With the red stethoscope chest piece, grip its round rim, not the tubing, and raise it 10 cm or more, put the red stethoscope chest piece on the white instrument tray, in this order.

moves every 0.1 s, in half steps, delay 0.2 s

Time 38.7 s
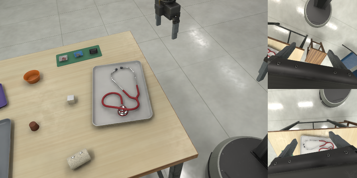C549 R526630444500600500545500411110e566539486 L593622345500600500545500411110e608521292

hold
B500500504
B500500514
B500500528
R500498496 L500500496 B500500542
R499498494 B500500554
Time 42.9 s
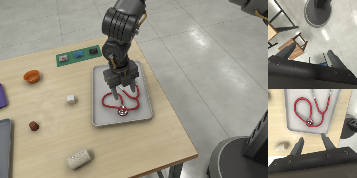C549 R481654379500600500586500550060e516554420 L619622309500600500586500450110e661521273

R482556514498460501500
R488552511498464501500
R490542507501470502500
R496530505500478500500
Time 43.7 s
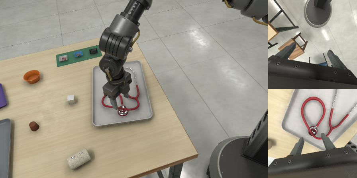C549 R476671383500600500559500581060e513562415 L619622309500600500586500450110e661521273

hold
R504520503
R504540503
R504556503
R500556500
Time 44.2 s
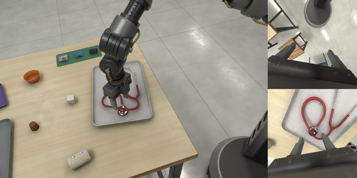C549 R476672383500600500559500581060e513562414 L619622309500600500586500450110e661521273

R500550500
R500542500
R500528500
R502516499
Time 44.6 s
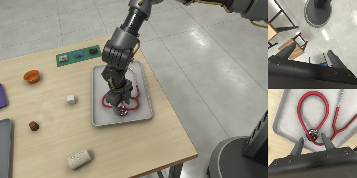C549 R476683383501600501559499581060e511568411 L619622309500600500586500450110e661521273

R500506500
hold
hold
R500500500498500501474
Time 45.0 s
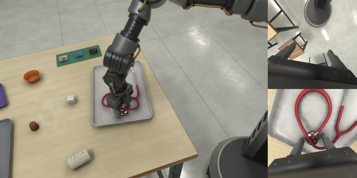C549 R476687383500600500559499581060e510570409 L619622309500600500586500450110e661521273

hold
R502500499500500500500
hold
hold
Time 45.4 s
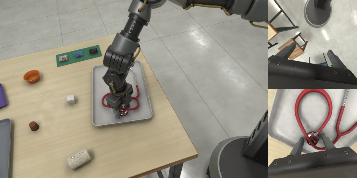C549 R476687383500600500559500581057e510571410 L619622309500600500586500450110e661521273

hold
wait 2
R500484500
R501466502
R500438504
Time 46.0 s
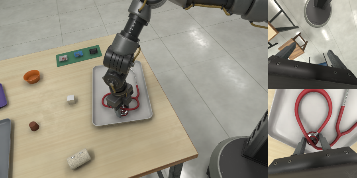C549 R476687383500600500559500581045e510571409 L619622309500600500586500450110e661521273

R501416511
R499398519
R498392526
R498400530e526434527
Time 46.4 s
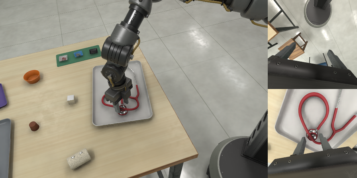C549 R476677384500600500559500581046e512566415 L619622309500600500586500450110e661521273

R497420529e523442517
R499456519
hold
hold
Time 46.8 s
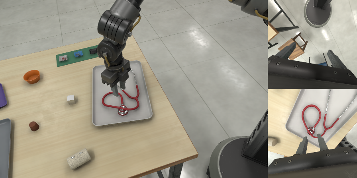C549 R475658389500600500559501581034e517554422 L619622309500600500587500450110e661521273

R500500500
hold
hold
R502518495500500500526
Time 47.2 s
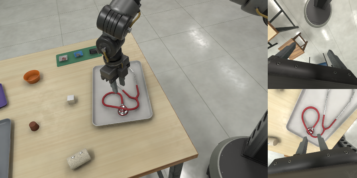C549 R475657390500600500559500581034e518553422 L619622309500600500587500450110e661521273

R502540487
R502564483
R502572478
R504578478
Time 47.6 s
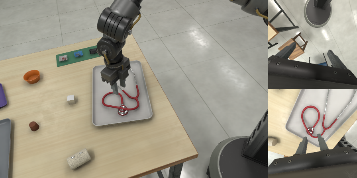C549 R476661389500600500559500581050e516558421 L619622309500600500586500450110e661521273

R504576478
R504568486
R502560495
R501550497
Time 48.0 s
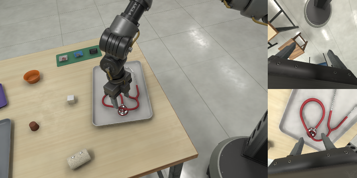C549 R476676385501600500559499581060e512567415 L619622309500600500586500450110e661521273

R500542500
R499530498
R502518499
hold
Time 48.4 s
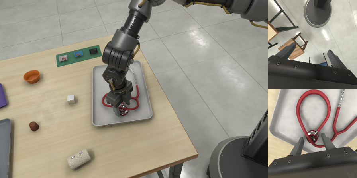C549 R476685384500600500559500581060e511570412 L619622309500600500586500450110e661521273

hold
hold
R500500500500500500474
hold
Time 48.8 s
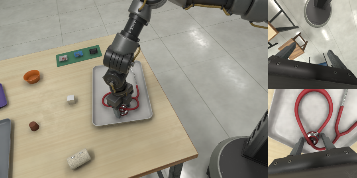C549 R476687384500600500559500581060e510571411 L619622309500600500586500450110e661521273

R500500500
hold
hold
hold
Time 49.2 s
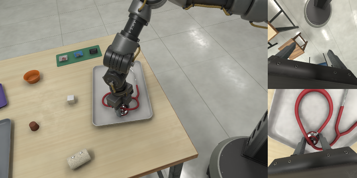C549 R476687384500600500559500581045e510571411 L619622309500600500587500450110e661521273

R501490502
R501478502
R500458500
R500440504
R500422509
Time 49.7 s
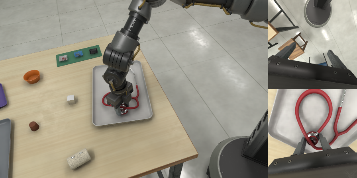C549 R476685384500600500559500581045e511571412 L619622309500600500586500450110e661521273

R500412516
R498408522
R498412526
R498424526
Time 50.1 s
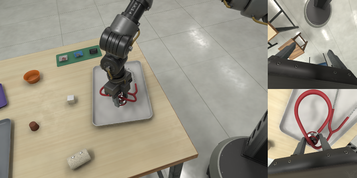C549 R476668387500600499559501581045e515563421 L619622309500600500586500450110e661521273

R499438523
R500464513
R501484506
hold
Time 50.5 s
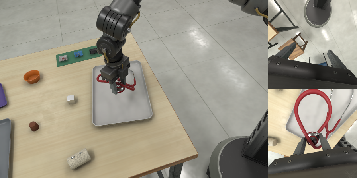C549 R475657391500600500559500581045e517556424 L619622309500600500587500450110e661521273

hold
hold
R502520490
R503544480
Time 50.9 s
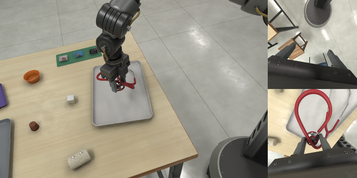C549 R475656391500600500559500581045e518555424 L619622309500600500586500450110e661521273

R504574473e479548477
R503592471e476552468
R502600474
R503598480
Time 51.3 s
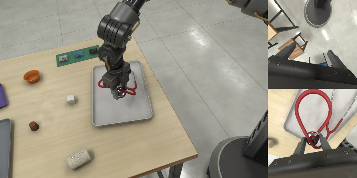C549 R476665388500600500559500581045e516560422 L619622309500600500586500450110e661521273

R502578487
R501556493
R500534496
R502520499
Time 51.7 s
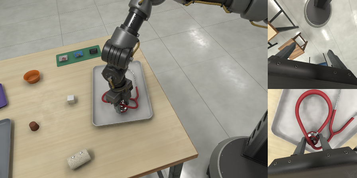C549 R476683384501600500559499581045e511569414 L619622309500600500586500450110e661521273

R502508499
hold
hold
hold
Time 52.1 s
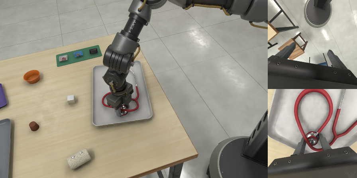C549 R476687384500600500559500581045e510572411 L619622309500600500586500450110e661521273

R500500500500500500515
hold
hold
hold
R500490500
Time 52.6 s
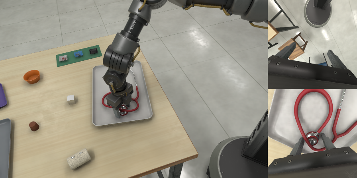C549 R476687384500600500559500581060e510572411 L619622309500600500586500450110e661521273

R500474500
R501450502
R503422501
R502398499
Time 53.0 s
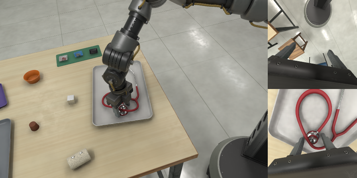C549 R476683384500600500559500581060e511570414 L619622309500600500587500450110e661521273

R502382499
R501384502
R501394502
R501424502
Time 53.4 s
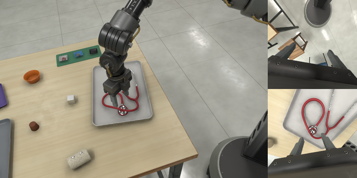C549 R476662384500600499559501581060e515560421 L619622309500600500586500450110e661521273

R500458500
hold
hold
hold
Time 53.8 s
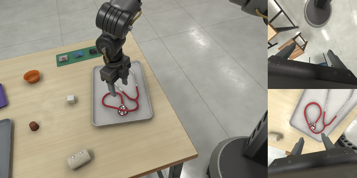C549 R476652384500600500559500581060e517555422 L619622309500600500587500450110e661521273

hold
hold
hold
hold
hold
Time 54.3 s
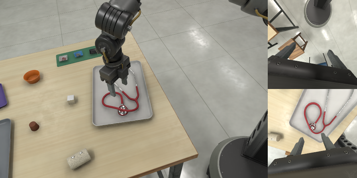C549 R476652384500600500559500581060e517554422 L619622309500600500586500450110e661521273

hold
hold
hold
hold
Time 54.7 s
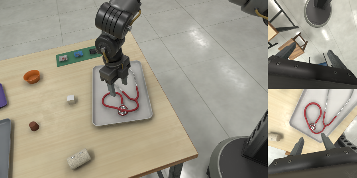C549 R476652384500600500559500581060e517554422 L619622309500600500586500450110e661521273

hold
hold
hold
hold
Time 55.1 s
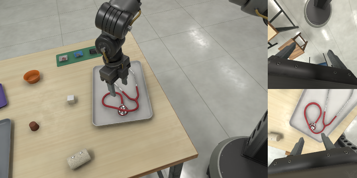C549 R476652384500600500559500581060e517554422 L619622309500600500586500450110e661521273

done
